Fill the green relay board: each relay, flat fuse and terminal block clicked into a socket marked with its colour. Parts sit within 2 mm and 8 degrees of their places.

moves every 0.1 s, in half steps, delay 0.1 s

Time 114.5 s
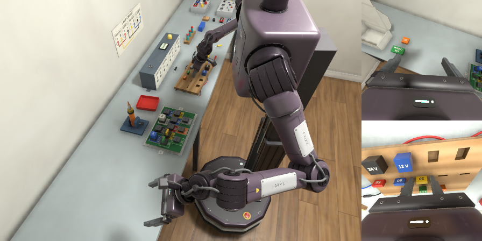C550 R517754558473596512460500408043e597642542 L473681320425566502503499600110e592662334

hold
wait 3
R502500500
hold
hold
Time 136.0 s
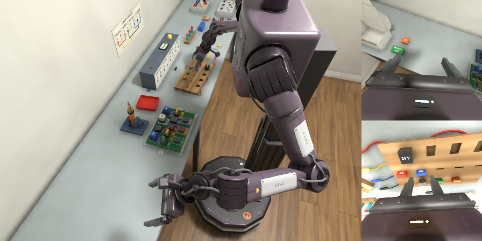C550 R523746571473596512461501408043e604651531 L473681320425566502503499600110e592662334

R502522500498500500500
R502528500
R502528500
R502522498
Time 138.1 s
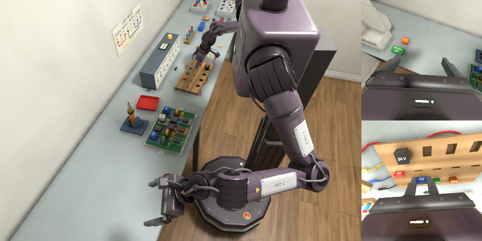C550 R522744568473595511460500408028e605651530 L473681320425566502503500600110e592662334

R471464410
R469482403500498500500e503510486
R466492399e497514486
R468498399500498500500
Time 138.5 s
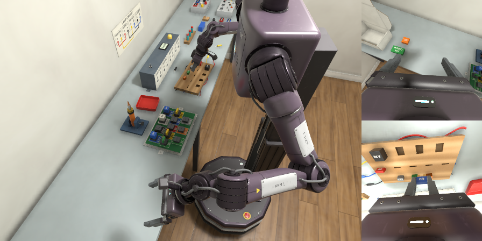C550 R515737548473596512462500408028e607652527 L473681319425566502503500600110e592662334

R468500399498496500500
R468500399
R468498399
R466498401500498502500
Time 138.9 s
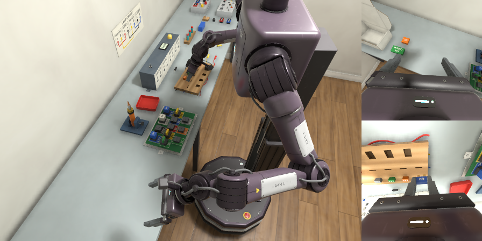C550 R507737525473596510463500407028e605657523 L473682319425566502503499600110e592662334

R466500401500496502500
R468500401
R468498401498498500500e457528494
R468498401498496500500
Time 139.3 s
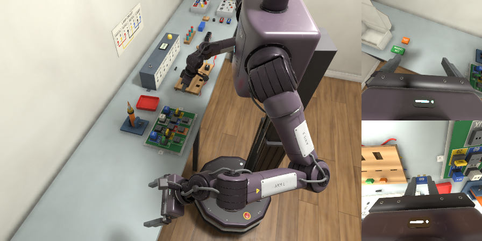C550 R499737502472595510465500406028e598664519 L473682319425566502503499600110e592662334

R468500401
R468504399500498500500
R470506402
R471516406
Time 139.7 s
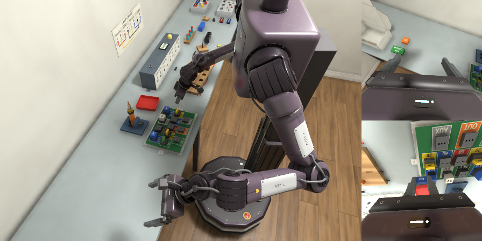C550 R491737480472596510467500406028e585670519 L473682319425566502503499600110e592662334

R473526412498498500500
R482532441
R493536473
R501528492
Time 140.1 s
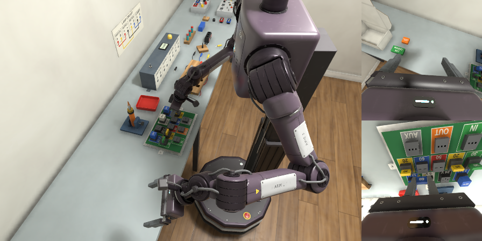C550 R486744464472596510467500406028e570674516 L473682319425566502503499600110e592662334

R504518500
hold
R502502502
hold
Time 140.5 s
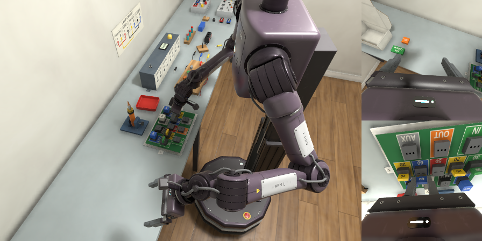C550 R486747464472596509467499405028e568674515 L473682319425566502503499600110e592662334

hold
hold
hold
R502498504
R504498504
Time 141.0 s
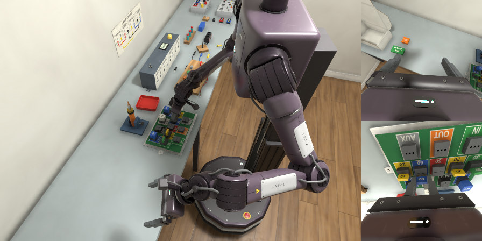C550 R486747464472596509467499405028e568674515 L473682319425566502503499600110e592662334

hold
R502500502
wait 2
R502500502
R502504502
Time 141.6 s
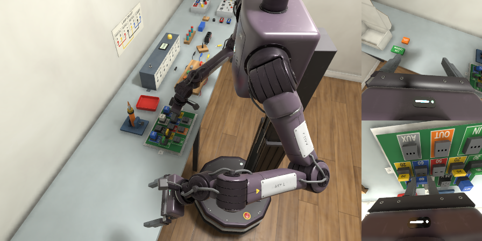C550 R486747464472596509467499405028e569674516 L473682319425566502503499600110e592662334

R502506502
R502508502
R502516502
R502524502502500502500
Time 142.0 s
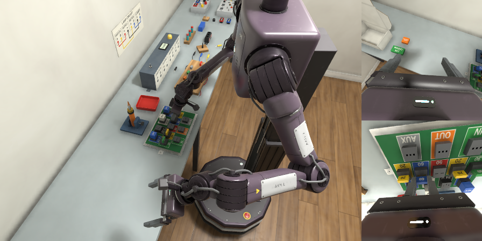C550 R486749464472596509467499405028e568674516 L473682319425566502503499600110e592662334

R500528502
R500532504
R500526504
hold
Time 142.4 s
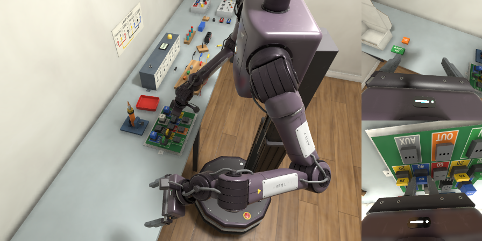C550 R486751464471595510467500405028e566673516 L474681319425566502503499600110e592662334

R502516504e498500502
R502504502e500498504
R502500502e502500500
R502498502e502500500
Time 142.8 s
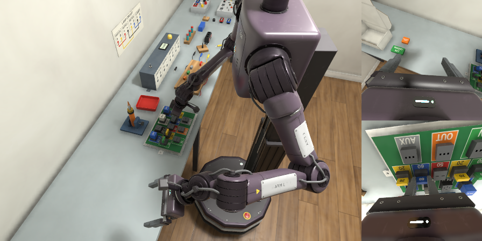C550 R486751464472595510468500405028e566673517 L473682319425566502503499600110e592662334

R500496502
hold
hold
hold
R500498502498500500511
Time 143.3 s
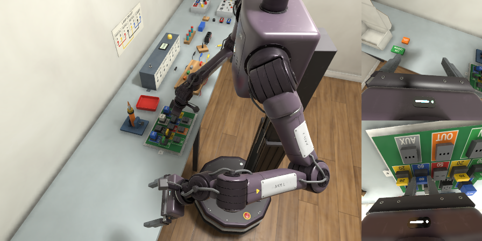C550 R486751464472595510468500405028e566673516 L473682319425566502503499600110e592662334

R500500502
hold
hold
R502502502
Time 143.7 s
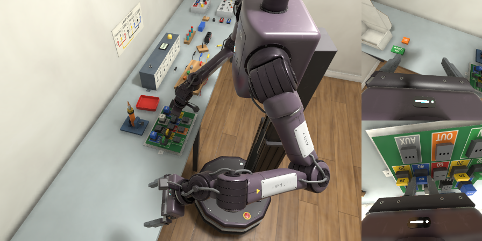C550 R486751464472596509468500405032e567674516 L473682319425566502503499600110e592662334

hold
R504498502
R502492502
R502480502
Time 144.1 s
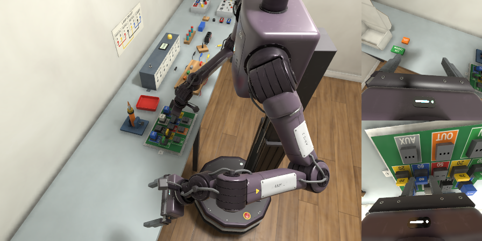C550 R486751464472596509468499405039e567673516 L473682319425566502503499600110e592662334

R505464506500500500503
R514450525500504500500
R523444548500510500500
R535458573500524500500
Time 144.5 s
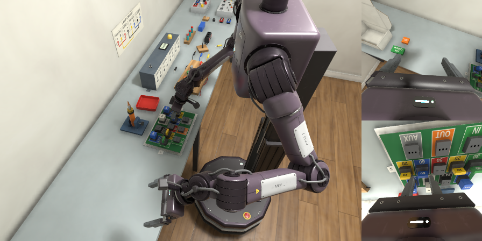C550 R487744466472596509466499406039e571673517 L473682319425566502503499600110e592662334

R543476592502536500500
R546490598502542500500
R546496598500544500500
R546500598500544500500
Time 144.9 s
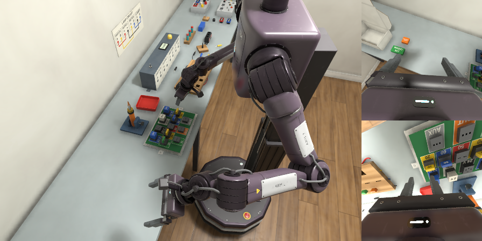C550 R496737484475596516445500417042e586669520 L473682319425566502503499600110e592662334

R545500596502546500500e556478495
R545500596502546500500e553482485
R545498596502544502500e553490465
R547500596500544500500e548498451
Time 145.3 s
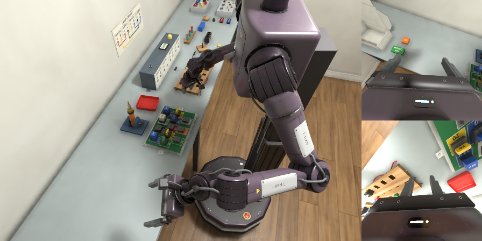C550 R506737506482595524419500441042e600664517 L473682319425566502503499600110e592662334

R547500596500544500500e535502444
R548500598502546500500e524508439
R547498596502546500500
R547498596502544500500
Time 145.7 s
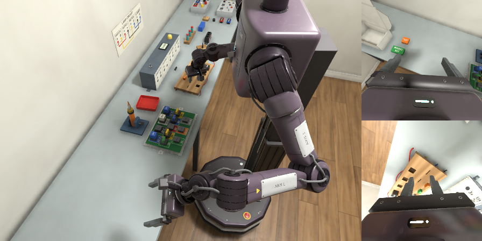C550 R517737527491595529404500472042e609665503 L473682319425566502503499600110e592662334

R547500596502544500500
R545500594502544500500
R545502594502544500500
R547506594500544500500
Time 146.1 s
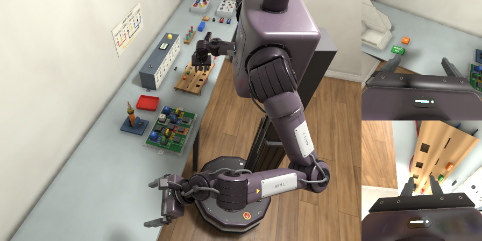C550 R527737548502595531400500506042e605670490 L473682319425566502503499600110e592662334

R547512592500542500500
R540522581502532500500
R531530567502520500500
R518530540
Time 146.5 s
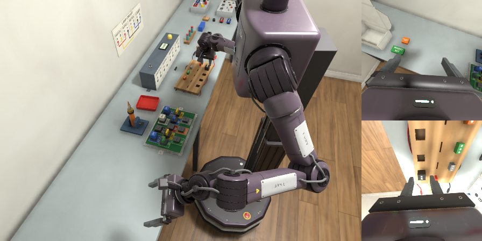C550 R537741568511595528407500536042e595675490 L473682319425566502503499600110e592662334

R508524515502502500500
R504512502
hold
hold
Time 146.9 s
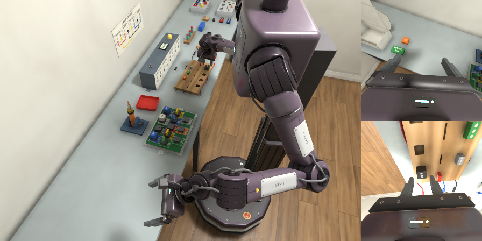C550 R540746573512595529408500540042e594675493 L473681320425566502503499600110e592662334

R500500500
R500502502
R500512502e501498510
R500522500498498500500e499498514
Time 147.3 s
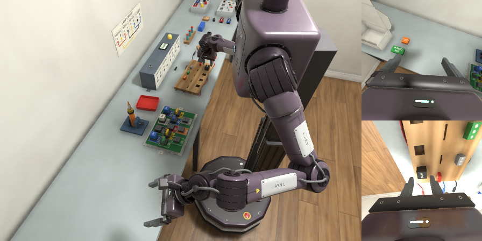C550 R540746573512595529408500540042e594675493 L473682319425566502503499600110e592662334

R500528502e497498512
R500530500e497500510
R502522500e499500506
R502514500
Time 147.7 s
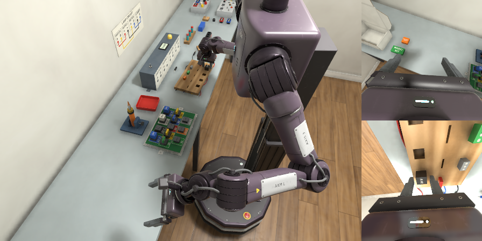C550 R539752573512595528408500539042e594675496 L473682319425566502503499600110e592662334

hold
hold
R502500500500500500474
hold
hold
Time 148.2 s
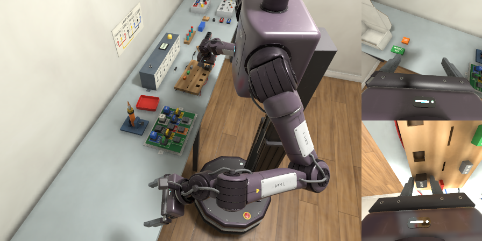C550 R539754573512595528408500539042e593675497 L473682319425566502503499600110e592662334

hold
hold
hold
hold
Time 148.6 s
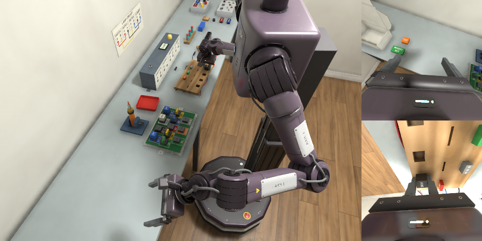C550 R539754573512595528408500539027e593675497 L473682319425566502503499600110e592662334

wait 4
R500500498
hold
hold
hold
R502480502
R500460498
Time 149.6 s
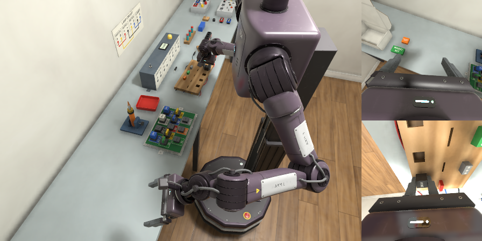C550 R539754573512595528408500539027e593675497 L473682319425566502503499600110e592662334

R488440479500490500500
R474432456500476500500
R464446441500460500500
R457468432500448500500
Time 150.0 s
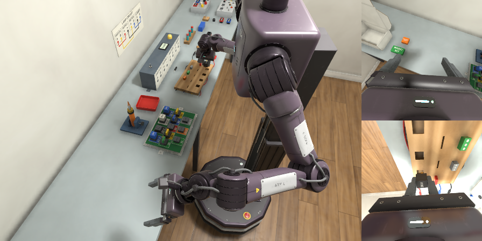C550 R536742568510595529405500530027e596675492 L473681320425566502503500600110e592662334

R455482428500442500500
R455492428500440500500
R455498430498442500500
R453500430498442502500e522484524
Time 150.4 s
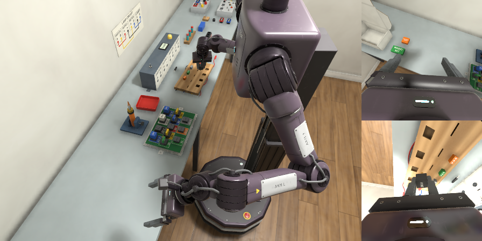C550 R526737552497595531401501488027e604671491 L473682319425566502503499600110e592662334

R453500428498442502500e519482534
R455500428500442500500e511486535
R457500428500442500500e503490536
R457500426498442500500e495494537
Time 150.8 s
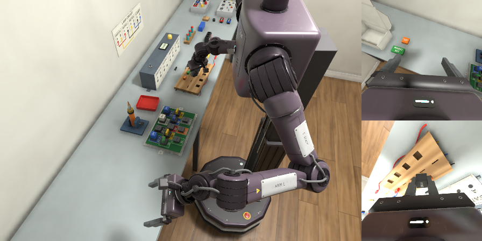C550 R515737536484595526416501446027e608667498 L473682319425566502503499600110e592662334

R457500426498442500500e487498533
R457498426500442500500
R457498426500442500500
R457500426498442500500
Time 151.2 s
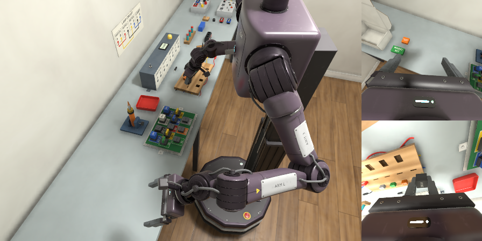C550 R505737520474595517448501414027e605666506 L473682319425566502503499600110e592662334

R459500426498442500500
R459500426500442500500
R461498425500442500500
R461498425498442500500
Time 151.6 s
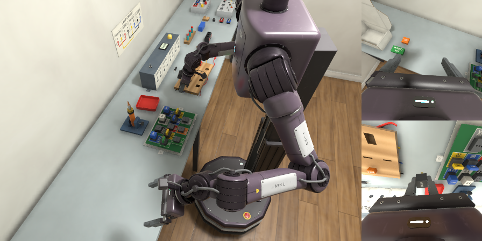C550 R495737503470595503491501400027e596669511 L473682319425566502503499600110e592662334

R461498425498442500500
R463500425500442500500
R463500425500442500500
R463498425498442500500
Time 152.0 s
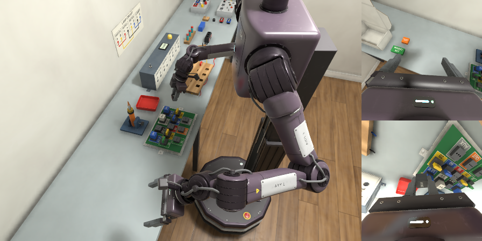C550 R485737486471595490536501407027e582674512 L473682319425566502503499600110e592662334

R463498427498442500500
R463500427500442500500
R463502425500442500500
R463504425500444500500
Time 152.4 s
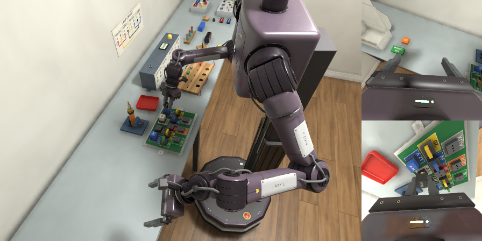C550 R476738469479595478573500432027e564676509 L473682319425566502503499600110e592662334

R460514423500452500500
R461524425500462500500
R475530450500478500500
R490532477498492502500
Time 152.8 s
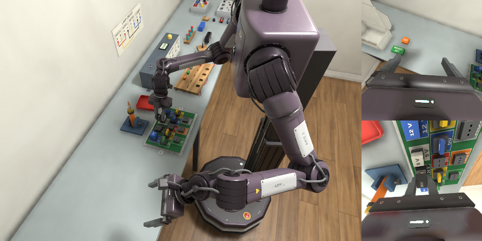C550 R467741452489595472593500464027e545675502 L473682319425566502503499600110e592662334

R499528494
R502518504
R502508504
hold
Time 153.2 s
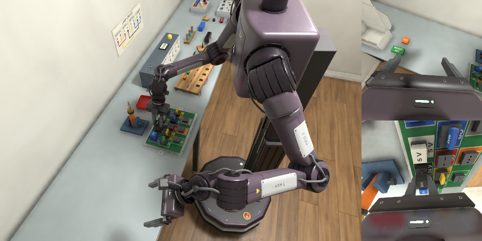C550 R465747449490595471595501468027e543674501 L473682319425566502503499600110e593662334

hold
hold
hold
hold
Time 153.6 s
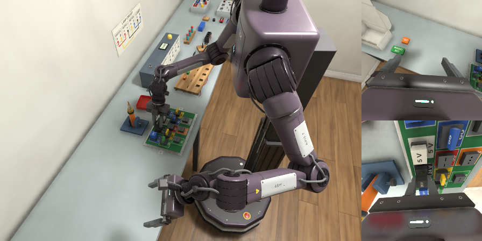C550 R465748449489595471595501468027e543674501 L473682319425566502503499600110e592662334

R502498504
R504498504
hold
R502498502
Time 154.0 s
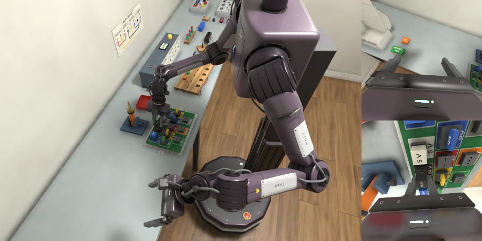C550 R465748449489595471595501467027e543674501 L473682319425566502503499600110e592662334

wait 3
R502502500
R502504500
R502508502
R502516502
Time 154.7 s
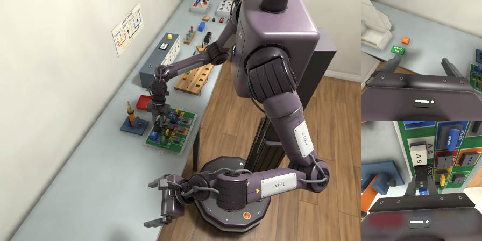C550 R465748449490595471595501468027e543674501 L473682319425566502503499600110e592662334

R502526502
R502532504
R502538504
R502538504502500498500
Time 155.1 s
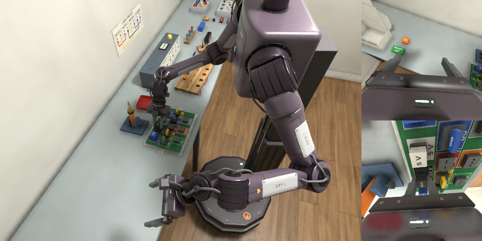C550 R465751448489595470595501468027e542674501 L474681319425566502503499600110e592662334

R502530504
R502516504
R502502504
R502498504
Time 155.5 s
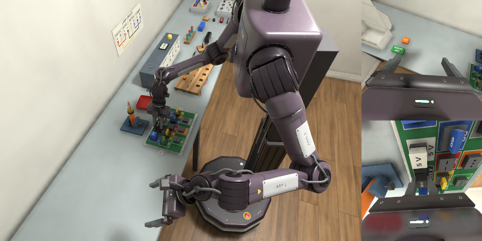C550 R465751448490595471595500468027e542674501 L473682319425566502503499600110e592662334

R502496504
R502494504
hold
hold
